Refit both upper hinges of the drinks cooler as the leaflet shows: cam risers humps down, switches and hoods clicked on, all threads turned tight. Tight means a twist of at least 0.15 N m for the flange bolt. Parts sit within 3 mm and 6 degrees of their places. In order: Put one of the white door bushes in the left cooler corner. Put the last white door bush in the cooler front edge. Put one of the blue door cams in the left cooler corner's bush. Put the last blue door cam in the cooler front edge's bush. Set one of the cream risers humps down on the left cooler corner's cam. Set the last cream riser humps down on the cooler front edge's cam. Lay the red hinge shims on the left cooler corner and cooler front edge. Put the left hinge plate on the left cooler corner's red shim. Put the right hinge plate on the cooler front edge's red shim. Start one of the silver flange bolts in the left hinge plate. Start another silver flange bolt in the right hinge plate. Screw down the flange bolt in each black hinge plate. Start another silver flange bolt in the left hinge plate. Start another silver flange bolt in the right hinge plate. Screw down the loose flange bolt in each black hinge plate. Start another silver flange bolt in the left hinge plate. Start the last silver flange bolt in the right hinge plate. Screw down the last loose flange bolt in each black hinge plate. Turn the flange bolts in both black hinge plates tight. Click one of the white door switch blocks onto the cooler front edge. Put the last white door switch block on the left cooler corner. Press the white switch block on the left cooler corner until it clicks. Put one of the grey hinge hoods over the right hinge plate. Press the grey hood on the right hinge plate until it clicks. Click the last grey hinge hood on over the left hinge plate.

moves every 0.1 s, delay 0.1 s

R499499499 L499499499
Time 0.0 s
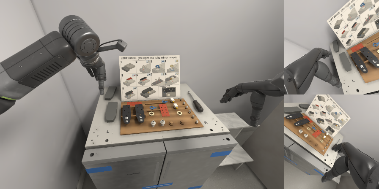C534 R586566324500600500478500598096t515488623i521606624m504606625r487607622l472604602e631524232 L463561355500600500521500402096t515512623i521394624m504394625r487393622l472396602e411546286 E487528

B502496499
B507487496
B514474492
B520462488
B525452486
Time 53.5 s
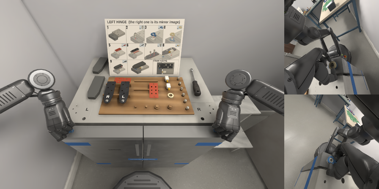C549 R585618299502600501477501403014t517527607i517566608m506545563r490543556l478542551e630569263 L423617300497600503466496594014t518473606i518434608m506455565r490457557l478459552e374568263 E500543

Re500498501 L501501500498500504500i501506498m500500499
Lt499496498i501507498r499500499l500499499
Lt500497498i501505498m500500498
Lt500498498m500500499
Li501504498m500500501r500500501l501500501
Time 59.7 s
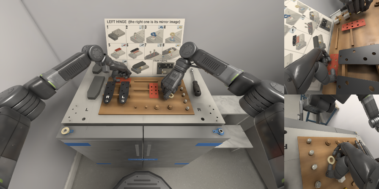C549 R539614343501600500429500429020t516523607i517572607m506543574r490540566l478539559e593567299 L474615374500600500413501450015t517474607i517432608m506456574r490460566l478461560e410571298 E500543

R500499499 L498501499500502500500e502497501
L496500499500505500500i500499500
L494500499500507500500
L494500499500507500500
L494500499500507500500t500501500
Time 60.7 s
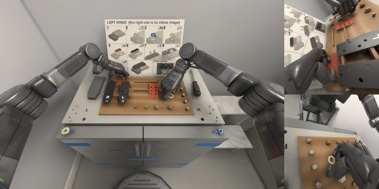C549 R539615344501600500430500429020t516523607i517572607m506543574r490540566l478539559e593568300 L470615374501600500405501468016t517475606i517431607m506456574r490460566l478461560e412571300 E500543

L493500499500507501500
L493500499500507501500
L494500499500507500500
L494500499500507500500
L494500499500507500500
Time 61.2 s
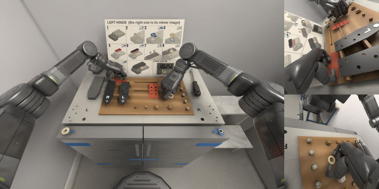C549 R539615344501600500429500429020t516523607i517572607m506543574r490540566l478539559e593568300 L466615374501600500402501480016t517475606i517432607m506456574r490460566l478461560e414570301 E500543

L494500498500508500500
L494500499500508500500
L494500499500507501500
L494500499500507501500
L494500498500507500500
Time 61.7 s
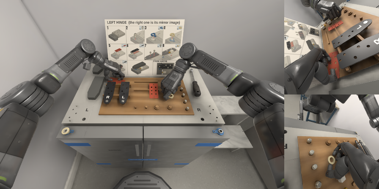C549 R539615344501600500430500429020t516523607i517572607m506543574r490540566l478539559e593568300 L464615374501600500400501491016t517475606i517432608m506456574r490460566l478461560e416570302 E500543

L495498499500505500500i499499501
L497496499
L499494499
L501493499
L501493499i500501499
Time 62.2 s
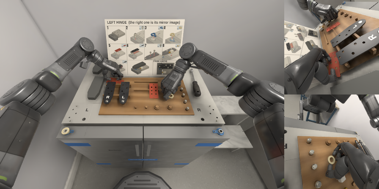C549 R539615344501600500430500429020t516523607i517572607m506543574r490540566l478539559e593568299 L462614374501600500400501497017t517475606i517431609m506456574r490460566l478461560e418568303 E500543

hold
L500498498
Rt500501500i500499500
Rt501505500i501495500
hold
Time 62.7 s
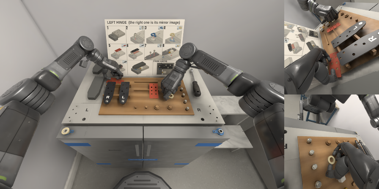C549 R539615344501600500429500429019t517523607i517571607m506543574r490540566l478539559e593568299 L462613374500600500400500497017t517475607i517431608m506456574r490460566l478461560e418568303 E500543

Ri501495500
Rt500501500i500498500
Rt500499499i500498499
Rt500501498i500497498m500500498r500501498l500500498
Rm500500497r500500497l501500497
Rt500504499i500496499m500500497
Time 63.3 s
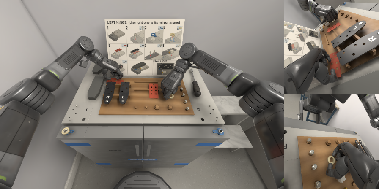C549 R539615344501600500429500429014t517526606i517566607m506543573r490541565l478539559e593568300 L462613374500600500400500497017t517475607i517431608m506456574r490460566l478461560e418568303 E500543

Rm500500497r500500497l501501497
Rt500505499i501495499m500500497r500500497
Ri501494498m500500497l500500498
Rt500506498i501493498m500500497r500500497l500500498
hold
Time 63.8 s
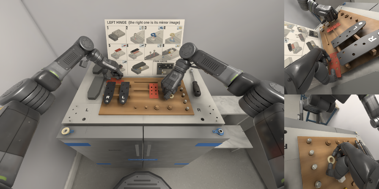C549 R539615344501600500429500429014t517526607i517566607m506544568r491540561l479540555e593567300 L462613374500600500400500497017t517475607i517431608m506456574r490460566l478461560e418568303 E500543

Rm500500497r499501497l500501498
L500499498
hold
Rm500501498r500501498l500501499
hold
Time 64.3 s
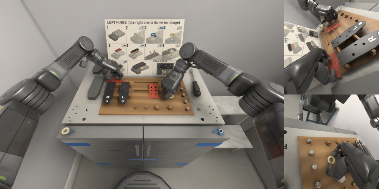C549 R539615344501600500430500429014t517526607i517566608m506545563r490542556l478541552e593567300 L462613374500600500400500497017t517475607i517431608m506456574r490460566l478461560e418568303 E500543

L500498499
R500498499
R500492499500503501500r500502499l500500499
R501485498500506501500
R504477495501511501500
R508475491502516501500
R515481484502519501500
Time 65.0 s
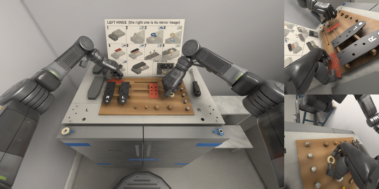C549 R539608343500600500422500437014t517526607i517566608m506545563r490543555l478541551e600565296 L462613374501600500400501497017t517475607i517431608m506456574r490460566l478461560e418568302 E500543

R521489479502519501500
R524494476502519501500e542498467
R524496476502519502500e541497464
R524498475502519502500
R523499475502519501500
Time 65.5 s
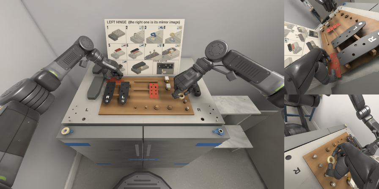C549 R550604333499600505406500466014t517526607i517566608m506545563r490543555l478541551e620564279 L462613374500600500400500497017t517475607i517431608m506456574r490460566l478461560e417568303 E500543

R523498476502520500500
R523499476502519500500
R523499476502519501500
R524499475502519501500
R523499476502519500500
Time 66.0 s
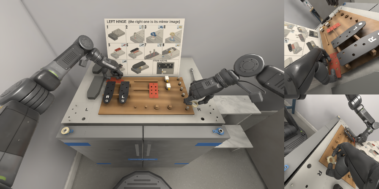C549 R562603321500600509400500500014t517526607i517566608m506545563r490543555l478541551e634561257 L462612374500600500400500497017t517475607i517431608m506456574r490460566l478461560e417568303 E500543

R523499476502519499500
R522499476502519499500
R522499476502519500500
R522501476502519500500
R523503476502519499500
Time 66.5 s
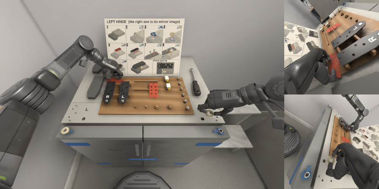C549 R574604309504599512406500533014t517526607i517566608m506545563r490543555l478541551e640553232 L462612374500600500400500497017t517475607i517431608m506456574r490460566l478461560e417568303 E500543

R522506477502519499500
R519509479502518498500
R514516484501517498500
R509519489501515499500
R504518495
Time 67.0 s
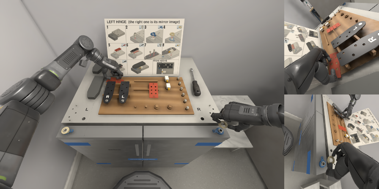C549 R583608300510599513419500559014t517526607i517566608m506545563r490543555l478541551e639546217 L462612374500600500400500497017t517475607i517431608m506456574r490460566l478461560e418568303 E500543

R501513497
hold
R499501499
hold
hold
R499499499
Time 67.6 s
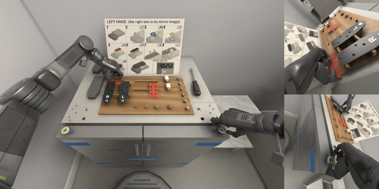C549 R584614299511599513423500564014t517526607i517566608m506545563r490543555l478541551e638545216 L462612374500600500400500497017t517475607i517431608m506456574r490460566l478461560e418568303 E500543

R499500500499501501500 L500500498500496500500
R499502500497503503500 L502500496500491499500
R500502500497503503500 L502501496500489499500e483503491
R499502499 L502500496500489498500
R500502500 L502500497500492499500
R500502501 L501502497500494499500
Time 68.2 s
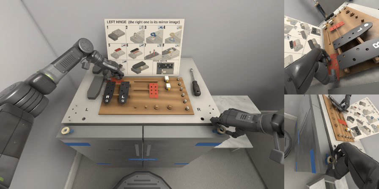C549 R584616299508599509425500566014t517526607i517566608m506545563r490543555l478541551e639545217 L464613373502600500402502482017t517475607i517431608m506456574r490460566l478461560e411570300 E500543

R501501501497500502500 L500503498
R501501501494500505500 L499504499
R501501501491500507500 L500503500
R500501500491500508500 L500502500
R499501500494500506500 L498501500500503500500
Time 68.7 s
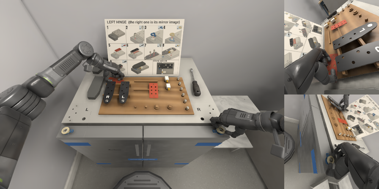C549 R585617300502600502425500567014t517526607i517566608m506545563r490543555l478541551e639547219 L464615373502600500402502479017t517475606i517431608m506456574r490460566l478461560e410571299 E500543

R499501499497500503500 L496501501500507500500t500499500
L494501502500510500500
L494500502500511500500
R499498500 L493500502500511500500
L494500502500511500500
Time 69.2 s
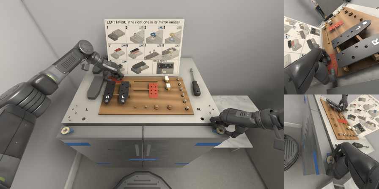C549 R585617299496600496425500566014t517526607i517566608m506545563r490543555l478541551e639548221 L462615374502600500400502492015t517474606i517432607m506456574r490460566l478461560e416569302 E500543

L495499502500508500500t500501501
L497496501
L498494500
L499493499
L499494498
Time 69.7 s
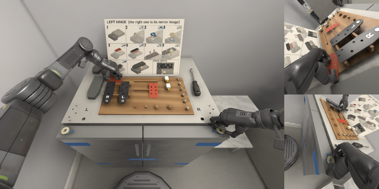C549 R585617299496600496425500566014t517526607i517566608m506545563r490543555l478541551e639548221 L461614375502600499400502501016t517475607i517432608m506456574r490460566l478461560e419567304 E500543

hold
L499498499
hold
hold
hold
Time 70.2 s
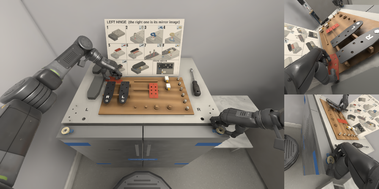C549 R585617300496600496425500566014t517526607i517566608m506545563r490543555l478541551e639548221 L461613374502600499400502501016t517475607i517432608m506456574r490460566l478461560e419567304 E500543

hold
hold
L499499500
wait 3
R500500498504499498500 L499496499501487500500t500504499i500496500
R500501498508499495500t500505498i501495498 L498494499501474500500t498509500i499491500
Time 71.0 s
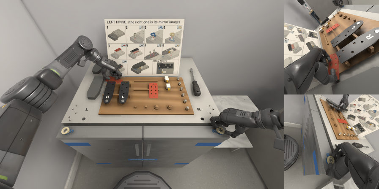C549 R585617299497600498425499566014t517526607i517566608m506545563r490543555l478541551e639547220 L461613375502600500400502495017t517475607i517431608m506456574r490460566l478461560e417568303 E500543

R499500497t500502499i500498499 L497493498500467499500i499491500e460505480
R498499498503499498500t500499500i500501500 L497493498500466499500t499506501
Rt500498500 L497494500500466499500
R500499500t500499500 L496495501501466499500
R500493499t500497500i500504500m500499503r500498502l500499502 L495496501501467499500
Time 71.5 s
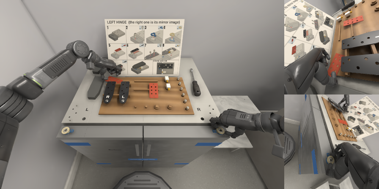C549 R585618300501600503424498565016t517525607i517567608m506545563r490543555l478541551e639546219 L460610375502600502419502441030t516484607i516422608m506456574r490460566l478461560e401568294 E500543

R499486499500499500500t499492500i499509500m500500506r500499504l500499503 L494497501500467499500
R497477501500496499500t498491501i498511500m500500506r500498507l501498506 L494498501500466499500
R492472504501494499500t499493500m500500506l501500504 L493500502500468500500
R479475515502491499500m500499505r500499503l501500502 L494504502500479500500e498497499
R465482525502489499500i500501500r500500502l500500502 L495508502500491500500e499499499
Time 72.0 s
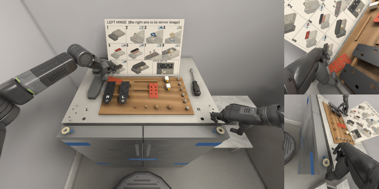C549 R583609301501600504421498561030t516516607i516578608m506544571r490541562l478540556e639546219 L457610376501600503457503410030t516484607i516422608m506456574r490460566l478461560e397567292 E500543

R456490532501488498500m500500503r500500502 L496507501
R454495533501488498500
R454498533502488499500r500500502l500500502e488523564
R455499532503488499500e483517561
R454498532503488499500 L500498499
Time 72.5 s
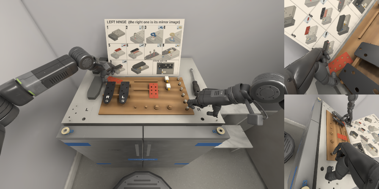C549 R560605319503600508409499541030t516516607i516578608m506544574r490541565l478540559e636560252 L456612376501600503460503408030t516484607i516422608m506456574r490460566l478461560e396567291 E500543

R454499532502488499500r500499501
R454499532502488499500l501499501
R454499532503488499500
R455499532503488500500
R456499532503488500500
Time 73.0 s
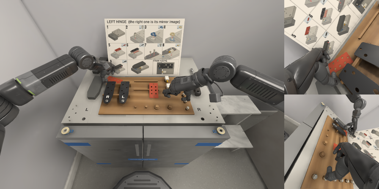C549 R537605335502599511402500520030t516516607i516578608m506544574r490540566l479539560e619566280 L456612376501600503460503408030t516484607i516422608m506456574r490460566l478461560e397567291 E500543

R458500530503489500500e460502538
R461502528503490499500
R468505522502492500500
R477508516502494500500
R488510509
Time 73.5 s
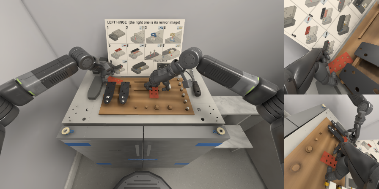C549 R519608349501599515400500504030t516516607i516578608m506544574r490540566l479539560e602568295 L456613376501600503460503408030t516484607i516422608m506456574r490460566l478461560e397567291 E500543

R495510503501499500500
R499507499
hold
hold
hold
hold
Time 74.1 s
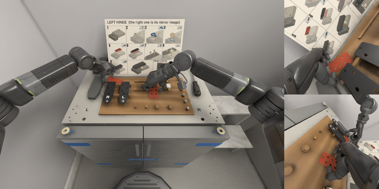C549 R517611350501599515400500503030t516516607i516578608m506544574r490540566l479539560e600570295 L456612376501600503460503408030t516484607i516422608m506456574r490460566l478461560e397567291 E500543

hold
L502499499
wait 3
R501499500
R501501500 L500500499
R501503500 L499503499
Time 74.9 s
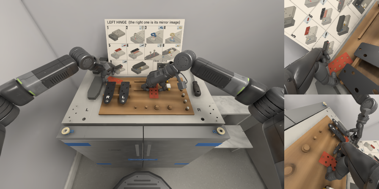C549 R518611350501599515400500503030t516516607i516578608m506544574r490540566l479539560e600570295 L457613376501600503460503408030t516484607i516422608m506456574r490460566l478461560e397567291 E500543

R501504500501500500500 L499504499
R501504500 L500504499
R501504499 L500504499
R500504499 L501504499
R500502499 L500503499
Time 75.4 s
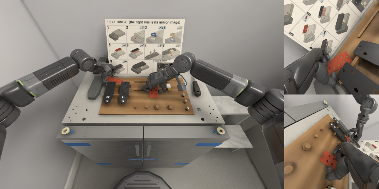C549 R518614350501599516400500503030t516516607i516578608m506544574r490540566l479539560e600571295 L456615376501600503460503408030t516484607i516422608m506456574r490460566l478461560e397568291 E500543

hold
Rt500502500i500498500 L500500499t500499499i500502500
Rt500505500i500495500 Lt501496499i501505500
Lt501494499
Rt501505500i501495500 Li501505500
Rt500500499i500499499 Lt500499500i500501500
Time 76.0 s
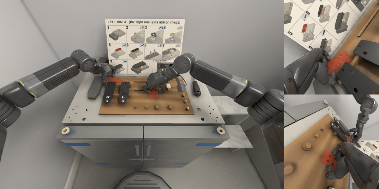C549 R518614350501599516400500503025t516519607i516575608m506544574r490540566l479539560e600572295 L456616376501600503460503408026t516481606i517426608m506456574r490460566l478461560e397568291 E500543

Rt501503498i501496498m500500498r500500499l500501498 Lt500498500i500504499m500500499r500500499l501500499
Rt500504498m500500497r500500497l500500497 Lt500495499i501507498m500500497r500500497l501500497
Rt500505499i501495499 Lt500492498i501509497
Ri501494498m500500497r500500497l501500497 Lm500500497r500500497l501500497
Rt500506499i501493498m500500497r500500497 Lm500500497r500500497l501500497
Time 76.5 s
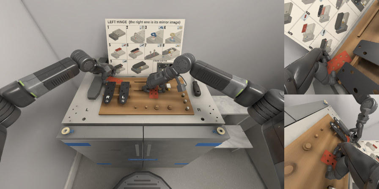C549 R518614350501599516400500503025t516519607i517575608m506544572r490540563l479539557e600572295 L456615376501600503460503408025t516481607i517426608m506456572r490460564l479461558e397568291 E500543

Ri501492498m500500497l501501498 Lm500500497r500500497
Rt500507498m500500497r500500497l500500498 Lm500500497r500500497l500500498
Lm500500497r500500497l500500498
Rt500508498i501491498m500500497r500500497l500500498
R501496499 L501497499m500500497r500499497l500499498
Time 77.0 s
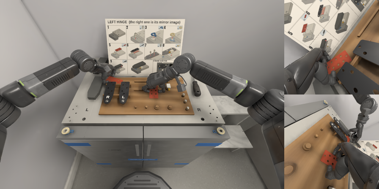C549 R518614350501599516400500503025t516519607i517575608m506544567r491540559l479539554e600572295 L456615376501600503460503408025t516481607i516426608m506456567r490460559l479461554e397568291 E500543

R500490499i501491497m500500497r500501498l500501498 L501493499
R503483498499499500500 L500488499
R509476495 L500484499m500499498r499499499l500499499
R521476490498500500500m500501498r499501499l500501499 L499479498500501500500
R535483482497500500500e528491483 L499472496500505500500
